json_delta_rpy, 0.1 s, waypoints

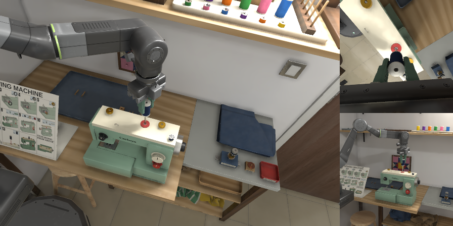R 410 -481 369, 0 0 -100, 87 -50 0, 29. Base. Camera -25 -602 892, 64 6 -77, 23 -96 12

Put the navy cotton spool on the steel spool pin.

{"arm": {"position": {"x": 0.1, "y": -0.6, "z": -2.6}, "rotation": {"roll": 0.1, "pitch": 0.3, "yaw": 0.0}, "grip": 0.24}, "base": {"forward": 0.0, "left": 0.5, "turn_left": 0.0}}
